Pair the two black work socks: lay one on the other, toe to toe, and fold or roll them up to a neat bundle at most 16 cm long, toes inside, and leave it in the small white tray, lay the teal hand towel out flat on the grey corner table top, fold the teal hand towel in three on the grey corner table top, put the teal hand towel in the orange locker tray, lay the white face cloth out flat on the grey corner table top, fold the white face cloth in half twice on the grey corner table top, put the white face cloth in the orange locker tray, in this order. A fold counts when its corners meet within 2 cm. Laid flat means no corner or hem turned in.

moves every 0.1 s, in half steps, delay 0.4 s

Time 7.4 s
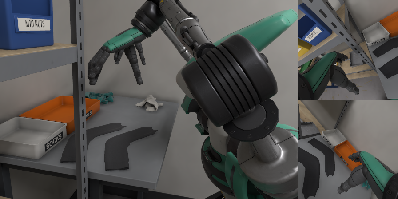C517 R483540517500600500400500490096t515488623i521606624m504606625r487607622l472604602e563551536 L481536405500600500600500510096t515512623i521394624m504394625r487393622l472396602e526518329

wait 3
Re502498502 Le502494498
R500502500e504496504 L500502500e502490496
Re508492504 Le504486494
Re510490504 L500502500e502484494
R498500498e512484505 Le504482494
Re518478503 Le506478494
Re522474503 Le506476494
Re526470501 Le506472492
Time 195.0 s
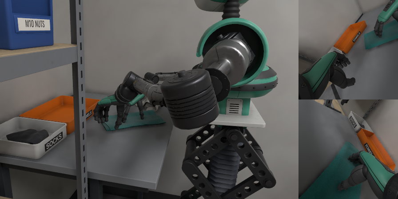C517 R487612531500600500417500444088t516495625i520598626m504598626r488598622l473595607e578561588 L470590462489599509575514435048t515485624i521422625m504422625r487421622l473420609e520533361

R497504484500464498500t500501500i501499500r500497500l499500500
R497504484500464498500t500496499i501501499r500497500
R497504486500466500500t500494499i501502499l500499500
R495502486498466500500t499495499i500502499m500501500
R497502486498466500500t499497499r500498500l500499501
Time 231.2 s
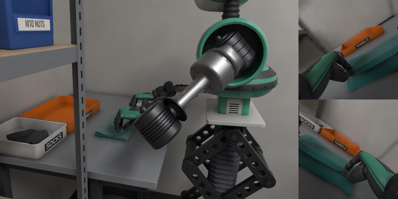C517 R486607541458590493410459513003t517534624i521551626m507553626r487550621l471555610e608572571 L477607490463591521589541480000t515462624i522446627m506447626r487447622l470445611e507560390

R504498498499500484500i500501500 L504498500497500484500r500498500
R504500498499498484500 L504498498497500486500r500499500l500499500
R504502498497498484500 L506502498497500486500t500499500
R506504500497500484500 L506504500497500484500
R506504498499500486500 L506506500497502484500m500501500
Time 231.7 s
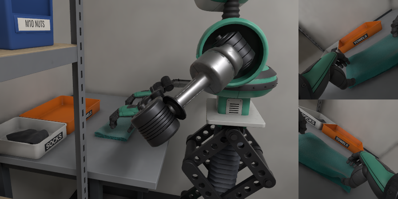C517 R487606541470595491405471514051t515513625i521580625m504580625r488578622l471579610e603570576 L478606490475595518594528480051t515487624i521421625m504421625r487421622l472419609e506558390

R504504498499500486500 L504504500497502486500
R504504498499500488500 L504506498498500490500
R504504500498500492500 L504506498498500492500e494494502
R504504500498500494500 L506508498498500494500
R504504500498500494500 L504508498498500496500
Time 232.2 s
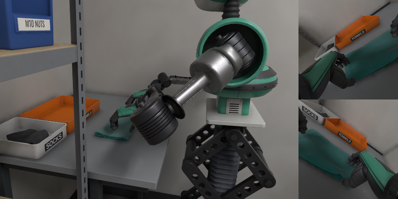C517 R489607541483598490402485514051t515514624i521580626m504580625r488580622l472581609e598569579 L480607490488598515597515479050t515486624i521421625m504420625r487420622l472418609e505557391

R504504498 L504508498498500494500
R504506498500500496500 L504508498
R504506498500500494500 L504506500500500496500
R504504500 L504506500500500496500
L502504500
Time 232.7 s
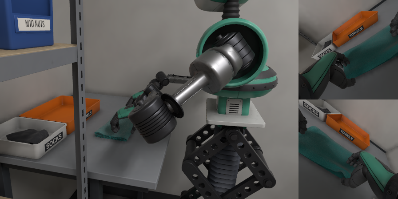C517 R490609541491599488401493514051t515514624i521580626m504580625r488580622l472581609e596569580 L482609489496599514597507478050t515486624i521421625m504421625r487420622l472418609e505557391

hold
hold
hold
R498500496501500514500
R494500492505500528500
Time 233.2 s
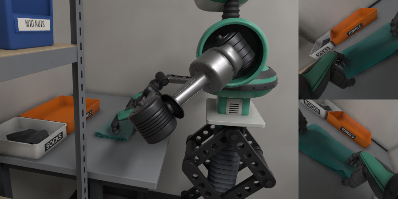C517 R491610541494599488401496514051t515514624i521580626m504580625r488580622l472581609e595569580 L483611489499599513597504478050t515486624i521421625m504421625r487420622l472418609e505557391

R492500492505500530500
R488500493503500524500
R482502499501500514500
R478504503
R478500505
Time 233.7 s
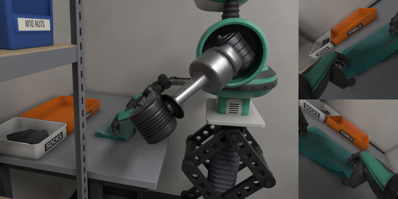C517 R490610539480598490403482513051t515514624i521580626m504580625r488580622l472581609e601570577 L483611489499599513597504478050t515486624i521421625m504421625r487420622l472418609e505557391

R480494505
R484484503
R488478503
R494472502e487492511
R500472500e493490514
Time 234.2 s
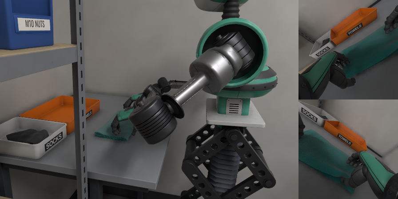C517 R485610540474596491404475513051t515514624i521580626m504580625r488580622l472581609e600572576 L483611489499599513597504478050t515486624i521421625m504421625r487420622l472418609e505557391

R512476499
R528484497
R540494498
R544500498
R530504499
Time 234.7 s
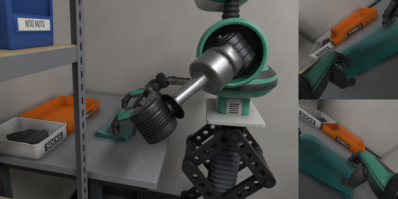C517 R483604540474596491404475513051t515514624i521580626m504580625r488580622l472581609e596571578 L483611489499599513597504478050t515486624i521421625m504421625r487420622l472418609e505557391

hold
hold
hold
R500516500500500496500t500501500r500499500l500499500 L502504502502500508500t500499500r500501500l500501500
R502532502500500494500i500499500m500499500 L506508502503500518500t500495500i500502500m500501500
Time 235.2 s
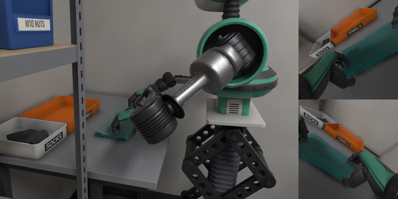C517 R492603540474596491404475513051t515514624i521580626m504580625r488580622l472581609e604567579 L483611489499599513597504478050t515486624i521421625m504421625r487420622l472418609e505557391

R502542504500502492500t500501500 L510512504505500524500t500499500i500501500
R502540504500502494500m500499500 L508512504505500522500
R502534502500500496500 L504514502503500516500
R502524500 L502516500
R500514500 L502512502
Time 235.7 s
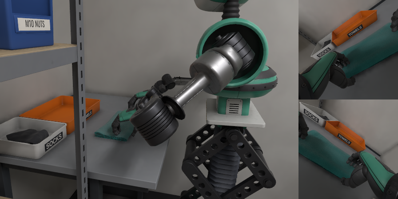C517 R492607540477597491403478513050t515515624i521579626m504579625r488579622l472581609e604568579 L483612489491599515597512478046t515483624i521422625m504421625r487421622l472419609e506558391

hold
Rm500499500
L498508500t501503501m499500500
Rt500502500i500497500m500497500r500497500l500498500 Lt501499501i500503500m499503500r500503500l500503500
R498508502t500508500i500491500m500492500r500492500l500492500 L496508500500500502500t501493500i500508500m500508500r500509500l500509500
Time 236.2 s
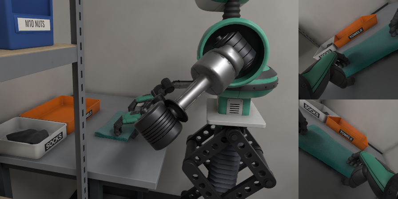C517 R492613541479597491403480514048t515516624i521579626m504579625r488579622l472581609e603569577 L484614490482597517595522479046t514483624i521422625m504422625r487421622l472419609e508561391

R496508502500500502500t500503500i500498500m500499500r500494500l500495500 L494506502500498504500t501496500i500510500m500507500r500505500l500506500
R492506502500500506500t501516498i500493499m500496499r500495500l500495500 L492506502502498506500t500496500i500504500m500505500r500505500l500505500
R494504502500500506500t503528492i499485496m500493498r500496500l500496500 L494504502502500506500t500497500i500503500m500504500r500504500l500504500
R494504502502502508500t504536487i499480494m500489497r500496500 L494504500502500508500r500504500
R494504502502500508500t503527489i499483495m500489498r500495500l500495500 L494504500502500508500t500499500i500499500m501500500
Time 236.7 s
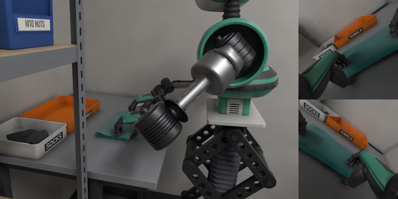C517 R492613541479597491403481514040t515519624i521574626m504574625r488574622l472575609e603569577 L484614490481597517595522479037t515480624i521427625m504427625r487426622l472425609e508561391

R496504502502500508500t501515494i500488497r500495500l500495500 L494504500502500508500t501488497i500506498m500503499r500506500l500505500e498498502
R496504502502500508500t500509497i500490498r500494500l500495500 L494504500502500510500t502475493i499513497m500507498
Rt500505499i500492498m501494499r500494500l500495500 Lt502473490i499515496m500508498
Rt499500501i500495499m500496500 L498502500t501483494r500503500l500503500
Rt499497502i500496500m500497500l500497500 Lt500496499i500506499m500504500r500504500l500504500
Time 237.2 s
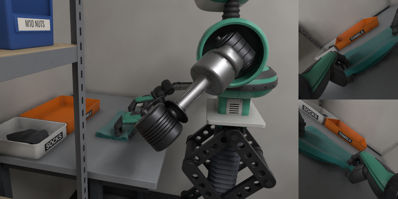C517 R490613541473596492404474513006t517544619i520563623m504567624r488567622l472569609e604570576 L482614490475595518594528479029t515476624i521431625m504432625r487432622l472430609e509562392

Rt498495502i500497500m500498500r500496499 Lt500501501i500504500m500502500l500504500
Rt499496502i500498500l500498500 Lt499503502i500503500m500502500r500504500l500503500
Rt499496501i500499500 Lt499504502i500502500m500502500l500503500
Rt499497501r500497500 Lt499504502i500501501r500503499
Rt499497501i500500501 Lt499504501i501500500r500503499
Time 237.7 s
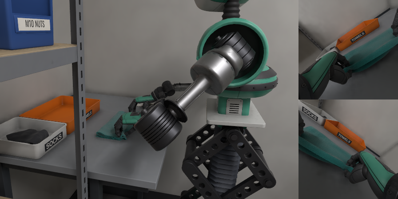C517 R489613541470595493405471513010t517539622i521562625m504564625r488563622l472563609e606570575 L481614491471594519592533480006t517459620i520439624m504437624r487438622l472437609e508562392

Lt499503501m500501500l500502500
Rl500499500 Lt499503501m500501501r500503500
Rm500499501r500497499 Li500500501
Lt499503501
R500504500498500496500t499499501i501501500m500500501 L500504500498500496500t499504501i500499501m500499500r500501500l500499500
R496496500497500486500t499492501i501508501m500507501r500506500l499507501 L496498500497500484500t499510502i500492501m500493501r500492501l499491502
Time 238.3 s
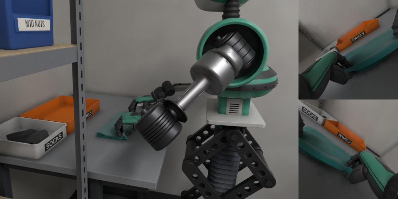C517 R489613541470595493405471513015t516532624i520562626m504564625r488561622l472560609e606571574 L481614491471594519592533480011t516465623i521440624m504439625r487442622l472442609e508562392

R496492502495500476500t499482501i500518501m500516501r500514501l499519502 L494492500495500472500t499521502i500481501m500482501r500480501l499478502
R496492502497500480500t500477500i500523500m500521500r500526500l500522501 L496492500495500476500t499525501i500478500m500477500r501477500l501477501
R498496500498500490500t500482499i500517499m500518499r500522499l501517499 Lt500521499i500482499m500480499r501484499l501483498
R500498498498500496500m500514498l501511497 L502498502498500496500t500510499r500489498l501489497
R502498500m500506500r500504499 L502498500m500497499r500493499
R502498502500500498500t500499500m500500501 L502498500500500498500l500495499
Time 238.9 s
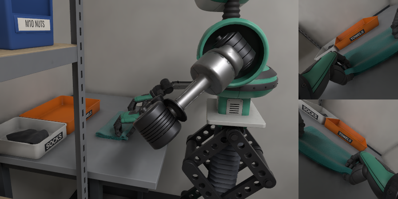C517 R489612541478597491403479514031t515524625i521570626m504570626r488567623l471569611e602570577 L481613490480596517595523479028t515474625i521431626m504431626r487433623l471431611e507560392

Rm500497501r500499500 Lm500501500r500498500l500496499
Rm500498500
R500500500500500498500 L500500500500500498500
hold
L502498500
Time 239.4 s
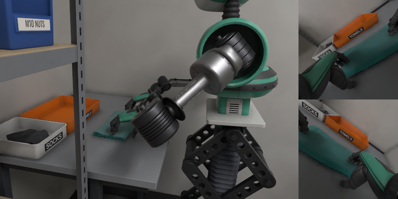C517 R489612541483598490402485514067t515506624i521587625m504589626r487588622l473586610e599569578 L481613491486598516596517479067t515494624i521413625m504412625r488413622l473412610e506560392

L502498500500500498500
R502498500500500498500
hold
hold
R498502500 L498500500
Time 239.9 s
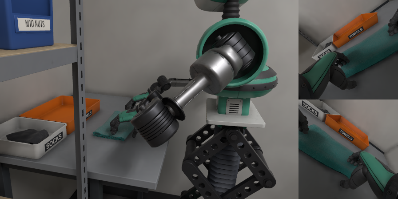C517 R489612541484598490402486514066t515506624i521587625m504588625r487588622l473586610e599569579 L481612491487598516596516479066t515494624i521413625m504413625r488413622l473411609e506560392

R490502502 L492502502
R484504503 L486504503
R488508503 L488508503
R494512502 L494512500
hold
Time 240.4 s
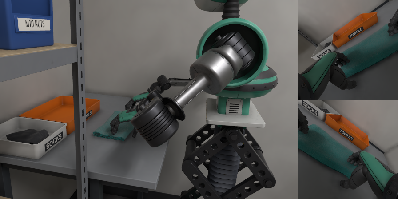C517 R490612541485598490402486514066t515506624i521587625m504588625r487588622l473586610e598569579 L482612491488598516596515479066t515494624i521413625m504413625r488413622l473411609e506560392

hold
R500506502
hold
Rt500504500i500497500m500497500r500497500l499502499 L498504500t500497500i500503500m500503500r500503500l500501500
R498506502500500500500t500506500i500495500m500495500r500495500l499500499 Lt500495500i500505500m500505500r500505500l500504500
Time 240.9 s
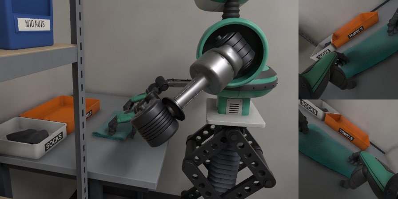C517 R487613542485598490402486514066t515506624i521587625m504587625r487588622l473586610e597570578 L479614491488598516596515479066t515494624i521413625m504413625r488412622l473411609e506560392

R496506502500500502500r500495500l499500499 L494504502500500502500i500505500r500505500
R494506502t500506500i500495500m500495500r500495500l499502499 L494504502500500504500t500495500i500505500m500505500r500505500l499504500
R494506502500500502500t500505500i500495500m500495500r500495500l499503498 L494504502500500504500t500495500i500505500m500505500r500505500l500505500
R494506502500500504500t500505500i500495500m500495500r500495500l499503498 L494504500500500504500i500505500m500505500r500505500
R496506502500500504500t500504500i500495500m500495500r500495500l499508498 L492504500502500504500t500495500i500505500m500505500r500505500l500504500
R496506502500500504500t500504500i500495500m500495500r500495500 L492504500502500506500t500496500i500505500m500504500r500505500l500504500
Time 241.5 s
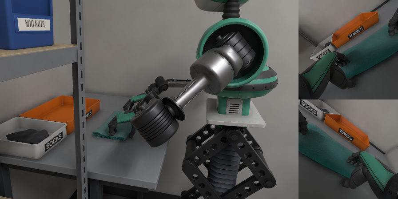C517 R486613542483598491402485514057t515511624i521583625m504583625r488583622l473583611e597571578 L479614491487598516596516479056t515490624i521418625m504418625r488418622l473415609e506560393

R494506502500500504500t500504500i500495500m500495500r500495500 L494504500500500506500t500496500i500505500m500504500r500505500l500504500
R494506502500500504500t500504500i500495500m500495500r500495500 L494504500500500506500t500496500i500505500m500504500r500505500l500504500e498498502
R494506502502502504500t500504500i500495500m500495500r500495500 L494504500502500506500t500496500i500505500m500504500r500505500l500504500e498498502
R494508502502502506500t500504500i500494500m500495500r500495500 L492506500502500506500t500496500i500506500m500504500r500505500l500504500
R494508502502500508500t500504500i500494500m500495500r500495500 L494506500502500508500t500496500i500506500m500504501r500505500l500504500
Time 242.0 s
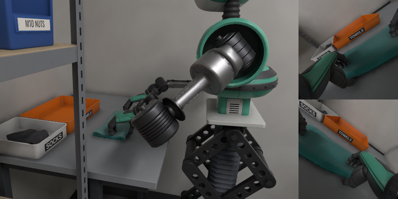C517 R485613542480597491403481514044t515516624i521575626m504575625r488576622l472590609e597571577 L477614492483597517595521479044t515484624i521426626m504425625r488426622l473423609e506560393

R494508502500500508500i500494500m500495500r500495500 L492506502502498510500t500496500i500506499m500504500r500505500l500505500
R494508502500500508500t500503500i500494499m500495500r500495500 L492506502502498510500t500496500i500506500m500505500r500505500l500505500
R494510502502500510500t500503500i500493499m500495500r500495500 L492506500501500512500t500496500i500505500m500505500r500506500l500505500
R496510502503500512500t500503500i500494500m500495500r500494500 L494506500501500514500t500496500i500505500m500504500r500506500l500505500
R496510502503500514500t499503500m500495500r500494500 L494508500503500516500t499496500i500506500m500505500r500506500l500505500
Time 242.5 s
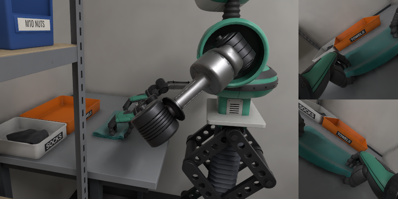C517 R483613543475596492404476514034t515520624i521569626m504569625r488569622l472590609e598572576 L476614492477596518594526479032t515480624i521434626m504431625r488433622l473429609e506560393

R494512502501500516500t499503501i500495500m500495500r500494500 L494508500503500516500t499496500i500506500m500505500r500506500l500505500
R494512502503500518500i500494500m500494500r500494499 L494508500505500520500t499496500i500507499m500505500r500506500l500505500
R496514502503502518500t499503501i500494500m500494500r500494499 L494508500505500522500t499496500i500508499m500505500r500506499l500505500
R498514502503502514500t499503500i500493499m500494499r500494500 L496508500503500516500t499495500i500507499m500505500r500507499l500505500
R496514504502500506500t499499500i500491499m500493499r500495500 L496508500t499501500i499508498m500506499r500506499l500506500
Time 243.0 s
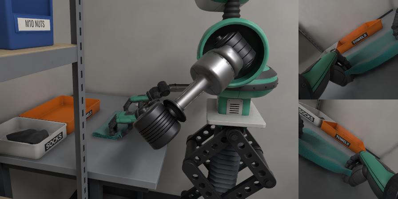C517 R482612543465593493407466513022t516524624i521561626m504562626r488562622l472590609e601573573 L474614492466592520591537480019t516474624i521441626m504438625r488441622l473437609e507562393

R496514504i499491498m500493499r500494499 Li499504499m500506499r500506500l500506500
Ri499496498m500492499r500493499 Lm500506499l500506500
Ri499499499m500492499r500494499 Lm500506499l500505500
Rt499508498i499492497m501496497r500494499 Lm500507499
Rt501523493i499484493m501493495l501499500 Lm500507499
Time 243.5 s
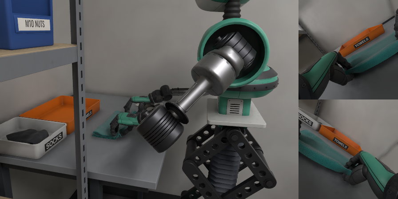C517 R481612543455589494411456512015t517526624i522555627m504556627r487555622l472590609e605575568 L473613493456587523585549481012t516472624i521446626m504444626r487449622l472445609e509564393

Rt502536486i498478489m501489493 Lt500484497i499511496m501506497
Rt503539484i496478489m501488494r502493497l501498501 Lt502470490i498518492m501509494
Ri495480490l500497501 Lt504460483i498524489m501512493
Ri496477488 Lm501513493
Rt502537484m502488495l500499500 Lt505462483i499524489
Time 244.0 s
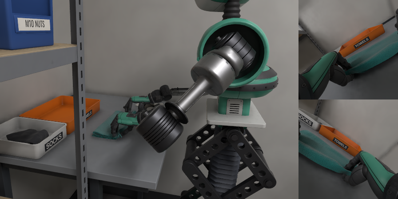C517 R481612543454589494411455512010t517525624i524549625m503553625r486550623l472589609e605575568 L473613493455586523585549481011t516473624i521446626m503448627r487452622l472451610e509564393

Lt505462482i498525488m502515493
R500508502t502537484 L498502500t505461482
R500492502498502500500t502538484m503488494l501499500e500496504 L494484502t504461481m501516492e490488500
R498472504500504502500e500494508 L490464502498502498500t504460481
R496458504500504504500 L488450501498502496500t504461482
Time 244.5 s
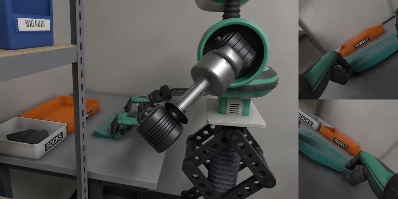C517 R481612543454589495412455512008t518528624i522551626m502552625r487549622l472586610e605576568 L473614493455586523585549481006t516468624i521448626m504448626r487452622l472451610e509564393

R496456502 L492454502t503468487i497521491m500513494
R500472500500502502500 L496470500t501476492i498516493m500510495
Lt501478493i498514494
hold
hold
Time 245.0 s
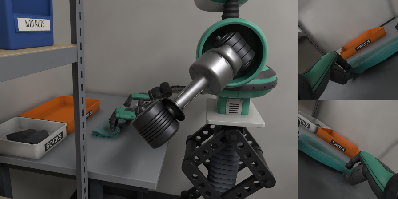C517 R480606543453588495412454514008t518529624i522552626m508551626r487548622l473586610e605575569 L471606493457587523586547480005t516468625i522448626m505449627r487453622l472451610e507561392

hold
L500500500
R498492500500500502500 L496494502500502500500
R490474504502502504500 L486472507502504502500
R482454509502504506500 L473452511502504504500
R475444511502506506500 L467442513502504506500
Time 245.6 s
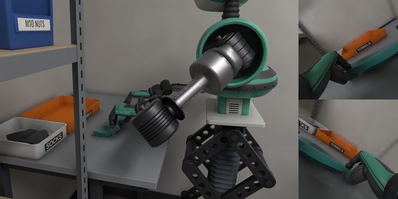C517 R480604543452588495413453514008t518529624i522552626m509551626r487548622l473586610e605574570 L471604493457588523586547480006t516470625i522448626m505450627r487453622l472451610e506560392

R471440511500504506500 L461438512502504506500e480472501
R461436512500502506500 L457434512502502506500e476468503
R451430512502500506500 L451428512502502506500
R447428512502500508500 L449428512502500506500
R453436510 L453436510502500506500
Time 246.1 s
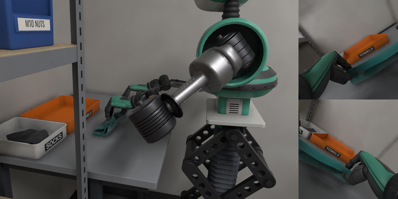C517 R476595545449586498415450516008t518529624i522552626m509551626r487548622l473586610e602575571 L465595495455586525584550478006t516470625i522448626m505450627r487453622l472451610e504557392

R474462507 L474462505
L492486502m500509495
R500498500
hold
R500498500500500502500 L500500500
